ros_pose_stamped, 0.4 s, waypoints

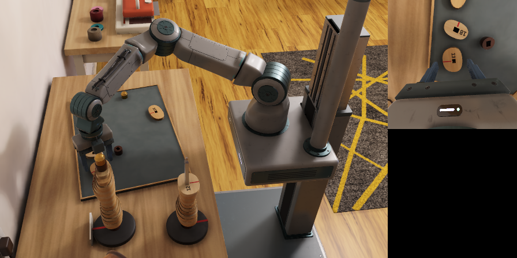R 634 143 51, 1 1 -100, -88 -47 -1, 71. Base. Camera 438 1070 1014, -9 -73 -67, -99 11 1
pose: {position: {x: 0.6341, y: 0.1431, z: 0.0513}, orientation: {x: -0.857, y: 0.516, z: 0.000, w: 0.006}}
gripper: {position: 0.0714}
base: {forward: 0.0000, left: 0.0000, turn_left: 0.000}

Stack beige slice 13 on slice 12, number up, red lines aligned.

pose: {position: {x: 0.6345, y: 0.1430, z: 0.0240}, orientation: {x: -0.857, y: 0.515, z: 0.000, w: 0.006}}
